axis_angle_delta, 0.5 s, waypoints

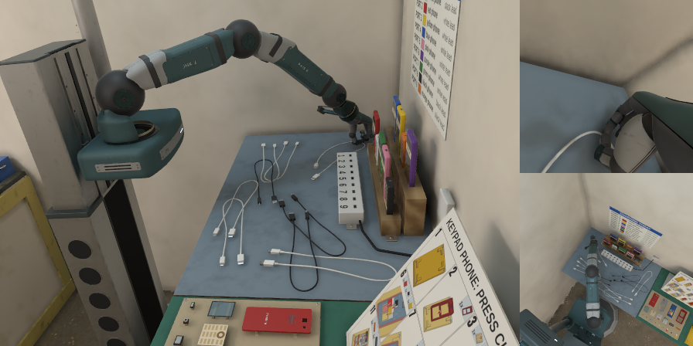R 683 384 -6, 6 -6 -100, 80 61 2, 0, tips 18 39 105, 20 52 105, 6 44 68. Base. Camera 521 -946 606, -13 88 -46, 99 9 -11

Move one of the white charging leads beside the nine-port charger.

position: -0.1 -0.3 0.4; rotation: -0.62 0.76 0.17 0.6; thumb: 0.0 0.3 -0.1; index: 0.0 -0.3 0.0; middle: 0.0 0.1 -0.5
base: 0.0 0.0 0.0
